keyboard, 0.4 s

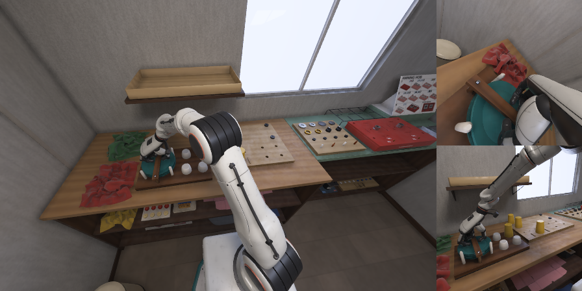R -352 669 549, 3 98 20, -98 6 -17, 25, tips 24 34 155, 24 98 156, 9 63 97, -14 59 86, -31 57 77. Base. Head -8 45. Camera 1590, 0 70 71, 100 0 0

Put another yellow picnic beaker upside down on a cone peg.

> r37 s1 middle 0 -1 5 ring 0 -1 5 little 0 0 3
